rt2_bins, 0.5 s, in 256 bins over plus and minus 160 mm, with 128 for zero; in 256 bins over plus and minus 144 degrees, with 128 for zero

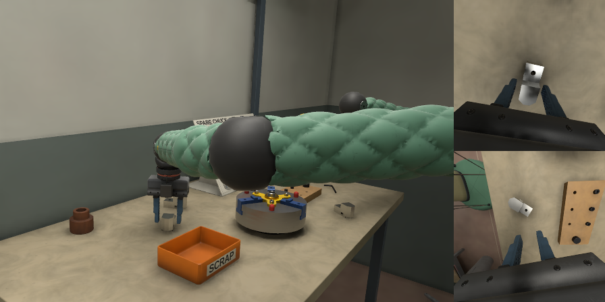R 599 -200 152, 0 0 -100, 98 20 0, 30. L 924 317 31, 0 0 -100, -82 -58 0, 52. Base. Camera 208 1048 451, 57 -80 -21, -81 -59 5

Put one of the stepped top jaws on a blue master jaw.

0 128 128 128 128 128 128 186 128 128 129 128 128 128 255 128 128 128
